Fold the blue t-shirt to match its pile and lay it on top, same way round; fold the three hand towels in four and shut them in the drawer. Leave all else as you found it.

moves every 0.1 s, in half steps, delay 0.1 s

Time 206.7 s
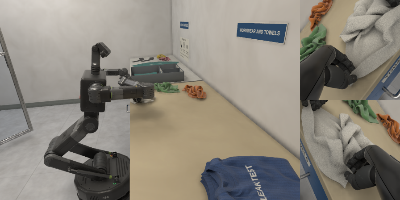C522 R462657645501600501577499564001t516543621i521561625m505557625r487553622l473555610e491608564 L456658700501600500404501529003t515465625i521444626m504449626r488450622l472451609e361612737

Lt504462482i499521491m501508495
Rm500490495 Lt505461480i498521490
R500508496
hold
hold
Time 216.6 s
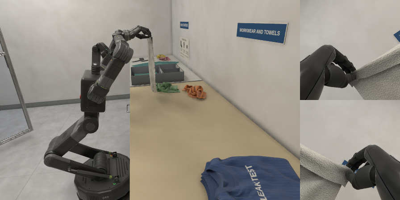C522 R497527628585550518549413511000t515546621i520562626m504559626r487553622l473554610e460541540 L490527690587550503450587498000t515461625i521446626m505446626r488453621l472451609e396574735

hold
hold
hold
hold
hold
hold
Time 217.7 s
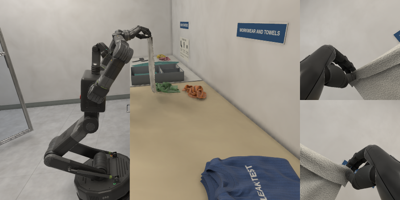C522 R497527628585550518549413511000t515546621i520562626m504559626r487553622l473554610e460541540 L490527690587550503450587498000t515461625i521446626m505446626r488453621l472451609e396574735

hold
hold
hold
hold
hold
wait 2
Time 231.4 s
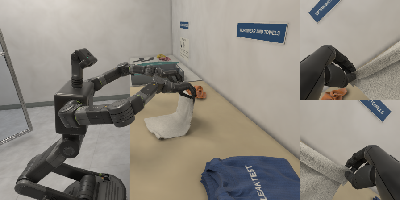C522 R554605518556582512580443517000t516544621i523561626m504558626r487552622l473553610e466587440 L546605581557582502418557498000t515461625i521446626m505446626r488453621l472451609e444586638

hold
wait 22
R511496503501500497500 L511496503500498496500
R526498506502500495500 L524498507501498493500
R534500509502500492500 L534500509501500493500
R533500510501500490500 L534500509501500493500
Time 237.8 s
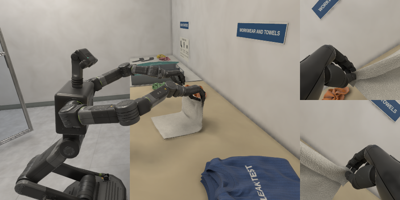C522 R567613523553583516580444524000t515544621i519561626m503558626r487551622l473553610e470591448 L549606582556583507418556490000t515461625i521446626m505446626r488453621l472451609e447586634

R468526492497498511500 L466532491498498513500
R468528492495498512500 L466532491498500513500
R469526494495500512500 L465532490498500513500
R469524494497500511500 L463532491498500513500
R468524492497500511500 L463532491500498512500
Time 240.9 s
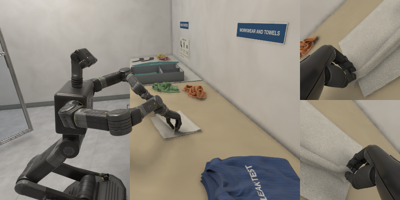C522 R528651513506600502594494534000t515544622i519561626m503557626r487551622l473553610e464594434 L505651570506600502402507483000t515461625i521446626m505446626r488453621l472451609e446597639

R497496495491500525500 L497496495494500526500
R497496495491502525500 L497496495494500526500
R494496494489500526500 L494498494495500528500
R494494494489500526500 L494498494497500527500
R494496494491500525500 L495498496497500527500
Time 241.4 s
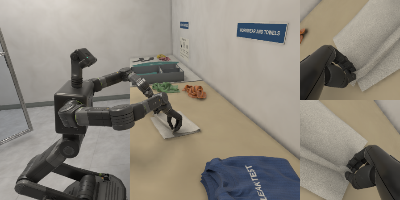C522 R527650511484598494593517534000t515543622i519561626m503557626r487551622l473553610e467591441 L503651569483598497403483483000t515461625i521446626m505446626r488453621l472451609e448596635

R495496496491500525500t504527486 L495498496497500527500
R494498494491500525500 L495498496495500528500e513498482
R495498496490500524500 L494500497496500525500
R494508494494500515500 L494508497
R494516497499500503500l500499500 L492518498
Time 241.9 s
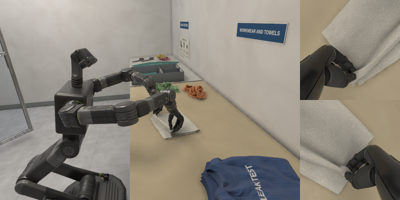C522 R525650510463592487586539531001t515543622i519561626m503556626r487551622l473553610e471591448 L502651567461592493410460484000t515461625i521446626m505446626r488453621l472451609e451596632

R491524496m501488495 L489524497500500496500
R491524496502500495500 L492522498502500495500
R495514496t504528485 L495514498
hold
Ri500478491r500499500
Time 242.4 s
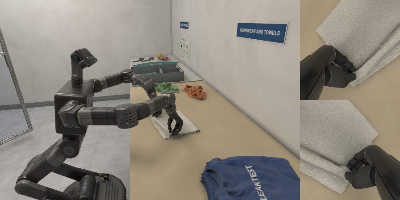C522 R524655509465593487587537532000t515543622i519561626m503556626r487551622l473552610e470593445 L500656567463593494409462483000t515461625i521446626m505446626r488453621l472451609e451599632

R498498501
hold
hold
R499486498498500505500e504490511 L499488503499500503500
R499474498496500509500 L501480502499500507500
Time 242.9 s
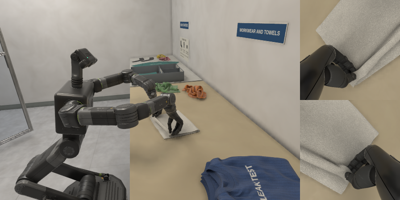C522 R524655509464592487587539532000t514543622i516561626m503555626r487550622l473552610e470593446 L500655567462592494409462483000t515461625i521446626m505446626r488453621l472451609e451599632

R500464500495500512500 L501474502499500510500
R498464501495500512500 L500472500499500510500
R497464499497500511500 L498472501499502510500
R497464499497500511500 L500472500498502508500
R499464498495500512500 L500474500499500510500e502488492
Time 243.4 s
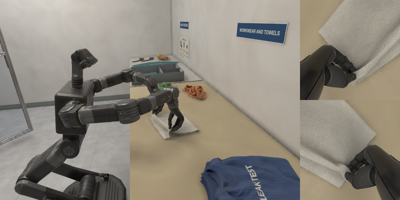C522 R523646509455588484582548530000t514543622i516560626m503555626r487550622l473552610e471589451 L501649567455589492413454485000t515461625i521446626m505446626r488453621l472451609e452596630

R500468500494500510500t505529485 L501474502499500510500e503486489
R498478501497500506500
R497490499 L498492501
hold
hold
hold
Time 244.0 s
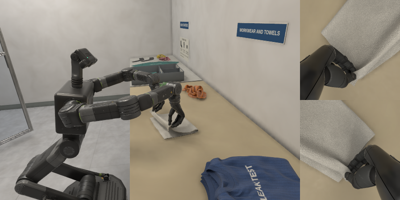C522 R523642509450585482580553529000t514543623i516560626m503555626r487550622l473552610e472588454 L501646567451587492415450485000t515461625i521446626m505446626r488453621l472451609e452594629

R503504501501500497500 L501504502499500498500
R508510502502500495500 L506508503500500496500
R511514503503500494500 L510512506502500495500
R511514503502500492500 L510512506502500495500
R510514501502500492500 L509512504
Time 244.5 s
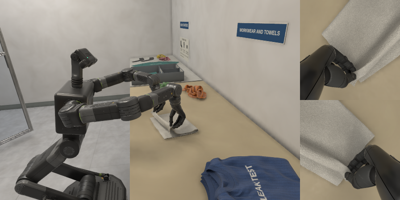C522 R526645509454587483582549530000t514543623i516560626m503555626r487550622l473552610e472589454 L503648568453588492413453485000t515461625i521446626m505446626r488453621l472451609e453596629

R510514501502500492500 L509512504502500495500
R511512503502502492500 L509510504502500495500
R511512503502502492500 L507510505502500495500
R514512504502500492500 L510510506502500495500
R515510503502500492500 L512508505502500495500
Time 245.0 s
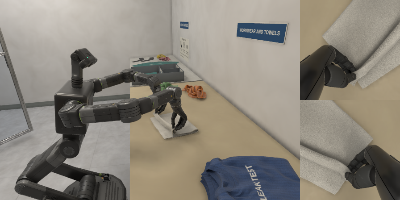C522 R529649510460590485585543531000t514543623i516560626m503555626r487550622l473552610e472591453 L506651569457590493411457484000t515461625i521446626m505446626r488453621l472451609e453597629

R517508507504500491500 L514506504502500495500
R518508504504500491500 L515504506501500493500
R518508504503500489500 L515506506501500493500
R518508504503500489500 L513506507501500493500
R517508507504500491500 L512506505502500495500
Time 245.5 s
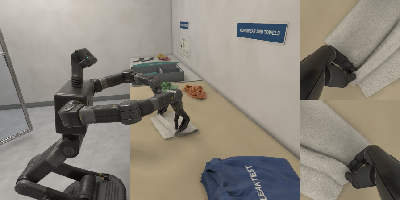C522 R535652512467594488588535532000t515543623i516561626m503555626r487550622l473552610e473593454 L510653570462592494409462484000t515461625i521446626m505446626r488453621l472451609e453598629

R519508506504500491500 L514504504502500495500
R518508504503500489500e503502505 L514504504502500495500
R516508505503500489500 L514504504501500493500
R508504502 L507502505
R503500501
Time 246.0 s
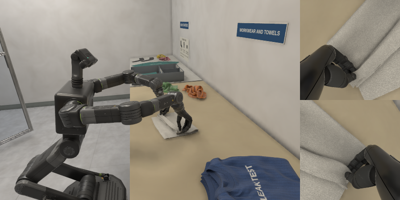C522 R539654513474596491590528533000t515543623i516561626m503555626r487550622l473552610e473594454 L514655571466594494407466484000t515461625i521446626m505446626r488453621l472451609e453599628

hold
hold
hold
R489498497 L490500499
R481498494499502503500 L485500497e497494504
R477498492 L479498495
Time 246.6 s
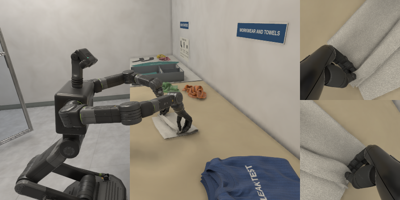C522 R538654513474596491590528533000t515543623i516561626m503555626r487550622l473552610e473594453 L513655571466594494407466484000t515461625i521446626m505446626r488453621l472451609e453599629

R476498493499500503500 L479498495
R477498495499500503500 L479500495
R477498495497500504500 L480500497
R478498494 L480498497
R477498492499500503500 L480498497
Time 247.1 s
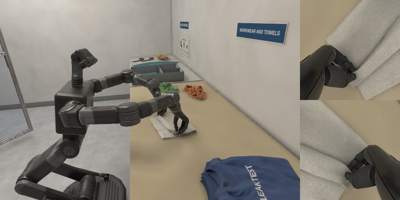C522 R533655511471595490590531532000t515543623i516561626m503555626r487550622l473552610e472593450 L508655569467594494407466484000t515461625i521446626m505446626r488453621l472451609e452598631

R476498493499500503500 L479498495
R476498493499500503500 L479500495
R478498494499500503500 L479500495
R478498494499500503500 L480500497
R478498494499500503500 L480500497
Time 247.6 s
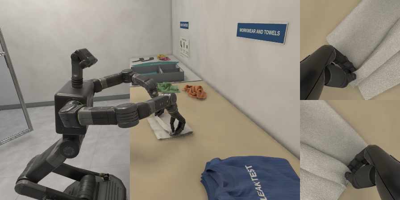C522 R527655510469595489589533532000t515543623i516561626m503555626r487550622l473552610e470593446 L504655568467594494407466484000t515461625i521446626m505446626r488453621l472451609e451598632

R479498495499500503500 L480500497
R485498497
hold
hold
hold
R497486499497500504500 L497490499500500504500
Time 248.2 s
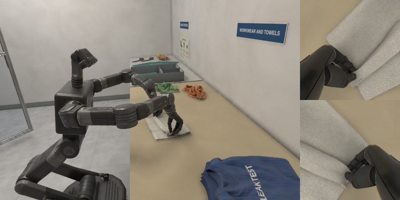C522 R524655509468594489588534532000t515543623i516561626m503555626r487550622l473552610e469593444 L502655568467594494407466484000t515461625i521446626m505446626r488453621l472451609e450598633

R497474499498502508500e504484516 L498480501499500507500
R497464499496502509500 L498474501499500510500
R496466500496502509500 L498474501499500510500
R496466500496500509500 L500472500499500510500
R497468499496500509500m502489494 L501472502499500510500
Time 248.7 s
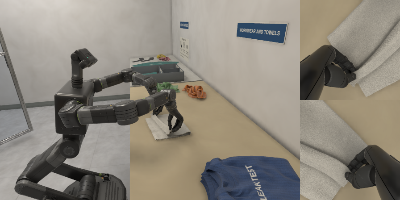C522 R524648509462591487586541530000t515543623i516561626m503555626r487550622l473552610e470589448 L501651568460591493410459484000t515461625i521446626m505446626r488453621l472451609e451596631

R496466500498502508500 L499474503498500508500
R494468501498502508500 L496476502498500508500
R486478496497502511500 L490484499498500508500
R478492494497502511500 L485492497500500509500
R474498494496502509500 L480496497500500509500e501494497
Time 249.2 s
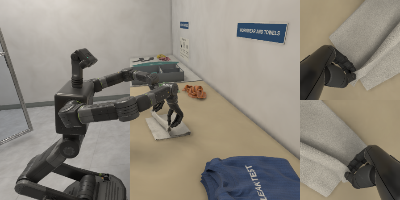C522 R522642508454587485583549528000t515543623i516561626m504555626r487550622l473552610e470587450 L501646567453588491413452485000t515461625i521446626m505446626r488453621l472451609e452595630

R472500495496502509500 L479496495499500507500
R471498493496502509500 L479494495498500505500
R473498492499502510500 L479494495499500507500
R473498492499504510500 L479494495498500508500
R474500494496504509500 L479496495498500508500
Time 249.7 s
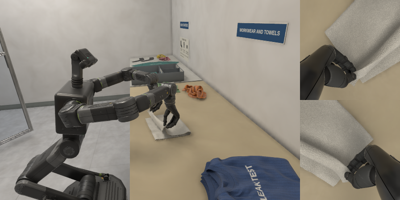C522 R515642507447583484579556525000t515543623i516560626m504555626r487550622l473552610e470587448 L496645566447584491417446485000t515461625i521446626m505446626r488453621l472451609e452594630

Re499494503
R493496499
hold
hold
R497498499
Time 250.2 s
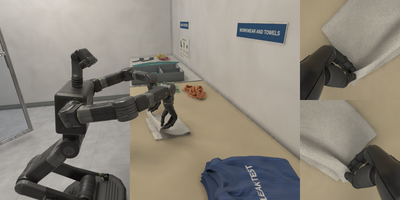C522 R512642506444581483578559523000t515543623i516560626m504555626r487550622l473552610e469586448 L494644566445583490418444485000t515461625i521446626m505446626r488453621l472451609e452594630

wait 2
R498498501
hold
R497494499501500502500 L496494502
R498484496500500504500 L496484502499500503500
R498474496498500505500 L496474502498500505500
R498468496498500505500 L499470503499500507500
R497470495498500505500 L499470503499502507500
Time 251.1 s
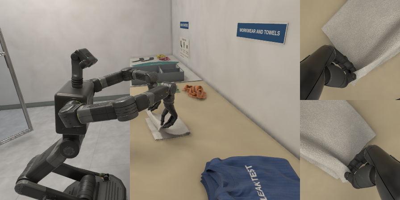C522 R512639506442579483576561523000t515543623i516560626m504555626r487550622l473552610e470585449 L493641566443581489420442486000t515461625i521446626m505446626r488453621l472451609e452593630

R498470492497500506500 L499470503499502507500
R499474494497500506500 L496474502
R498482496 L497484504
L497494504501500502500
hold
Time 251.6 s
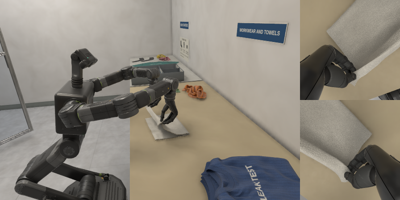C522 R512633505438576482573564522000t516542623i516560626m504555626r487550622l473552610e470583450 L494636566440579489422439487000t515461625i521446626m505446626r488453621l472451609e452591628

hold
hold
R499512498 L496512502
R496526497 L496526502
R496534497 L496534502
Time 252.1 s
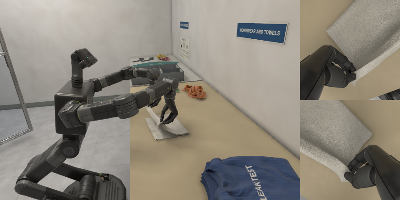C522 R511636505438576481573564522000t516542623i516560626m504555626r487550622l473552610e470585450 L493638566439579490422438486000t515461625i521446626m505446626r488453621l472451609e452593629

R496532497 L496534502
R498532496e502510499 L496534502e501512502
R496534497 L496534500
R496534497 L496534500
R496532497 L495534503
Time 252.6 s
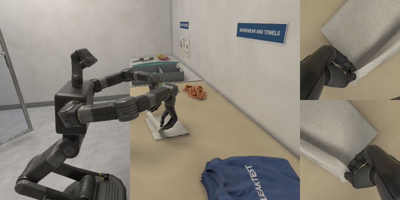C522 R511644505438576481573565523000t516542623i516560626m504555626r487550622l473552610e470588449 L493647566439579490423438486000t515461625i521446626m505446626r488453621l472451609e453596629

R499520498 L496522502
hold
hold
hold
R500506500503500489500 L499504503502500492500
R503514501506502481500 L501510502502498483500
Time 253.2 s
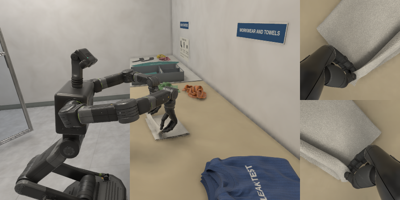C522 R511647505439577481573564523000t516542623i516560626m504555626r487550622l473552610e470589448 L493649566440579490422439486000t515461625i521446626m505446626r488453621l472451609e452598630

R503518501507502476500 L501514502504498477500
R503518501507502476500 L501514502505498479500
R502518504507502476500 L500514500505498479500
R504518503507502476500 L500514500504498477500
R501514502506502474500e485498472 L498512501504498475500
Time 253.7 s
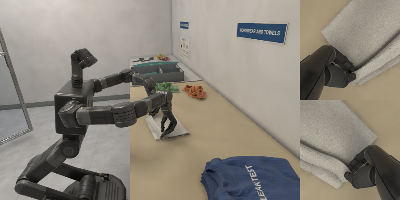C522 R513652506455589487585546525000t515543623i516561626m504555626r487550622l473552610e467591441 L495653566455589492413454483000t515461625i521446626m505446626r488453621l472451609e450598633

R496508500506502474500 L496506500506498474500
R493504499508502473500 L493502499505498472500
R493506499508502473500 L493504499505498472500
R495506498507502471500 L496504500505498472500e495494507
R494506501507502471500 L496504500506498474500
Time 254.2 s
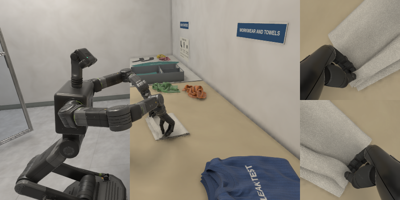C522 R513655506477597494594524526000t515543623i516561626m504556626r487550622l473552610e463591433 L495656566477597495405477480000t514460625i521446626m505446626r488453621l472451609e448597636

R494506501508502473500 L494506501507498471500
R494504501507500476500 L493506499506498474500
R496504500505500484500 L496504500503498485500m500512494
L498504501502498495500
hold
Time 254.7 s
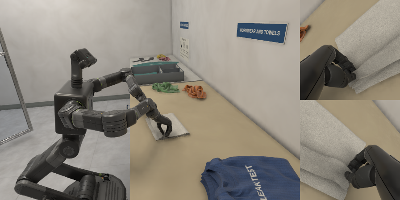C522 R513656507497600499597503526000t515544622i516561626m504556626r487550622l473552610e460593428 L495656566496600499403496478000t514460625i521446626m505446626r488453621l472451609e448597636

hold
hold
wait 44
Re501526497
Re501552493
Re501566493
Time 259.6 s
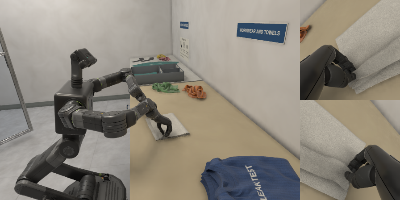C522 R513656507497600499597503526000t515544622i516561626m504556626r487550622l473552610e460598427 L495656566497600499403497477000t514460625i521446626m505446626r488453621l472451609e448597636

Re500566496 L498504501
Re499566498
Re499566503
Re498568505
Re498564508
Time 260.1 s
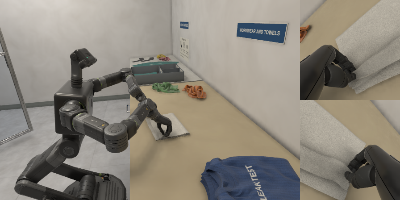C522 R513656507497600499597503526000t515544622i516561626m504556626r487550622l473552610e460614427 L495656566497600499403497477000t514460624i521446626m505446626r488453621l472451609e448597636

Re496568514
Re495570516
Re494570522
Re493570524
Re491568530
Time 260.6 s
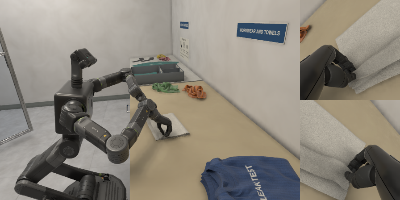C522 R513656507497600500597503526000t515544622i516561626m504556626r487550622l473552610e459630432 L495656566497600499403497477000t514460624i521446626m505446626r488453621l472451609e448597636

Re491570534
R500496500e493556533 L501496502500502500500
R503480501499498498500e504526523 L504478503501502497500
R505460502 L506460503501502497500
R504452503501498497500 L506450503501504497500
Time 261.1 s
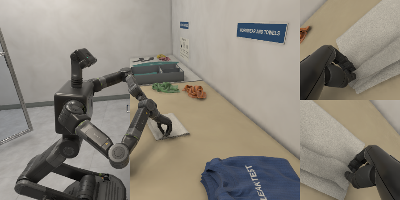C522 R514653507498600499596502526000t515544622i516561626m504556626r487550622l473552610e459639438 L495654566498600500402498478000t514460625i521446626m505446626r488453621l472451609e448595637

R504448503501498497500 L509446504501504497500
R504450503501498497500 L509448504501504497500e494474501
R510452501502498495500 L514452504502502495500e494472501
R521458505502500492500 L524456507501502490500
R530462509503500489500 L534458509502502487500
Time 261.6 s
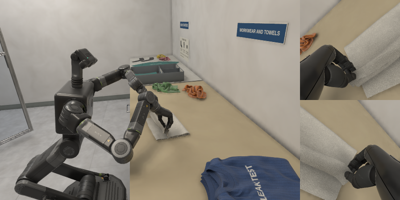C522 R516641507501600500596499528000t515544622i516561626m504556626r487550622l473552610e462634440 L499641567501600500402501481000t514460625i521446626m505446626r488453621l472451609e446589637

R535466510504500486500 L538460511502502487500
R534466509504500486500 L538460511501500486500
R534466509504500486500 L538460511503500485500
R534464509503500485500 L538460511503502485500
R534466509503500485500 L537460509502502487500
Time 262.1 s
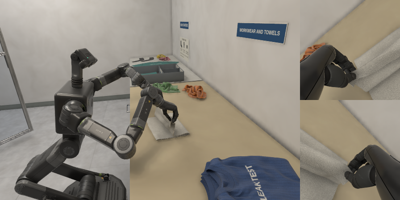C522 R526633510512599504595488528000t515544622i516561626m504556626r487550622l473552610e465631443 L509632570513599503402513482000t514460624i521445626m505446626r488453621l472451609e445587637

R533466510504500486500 L538460511501500486500
R534466511504498486500 L538460511503500485500e500488496
R535466510504498486500 L538462511503502485500e501486493
R534466509506500485500 L537460509501502486500
R534466509506500485500 L538462511501502486500
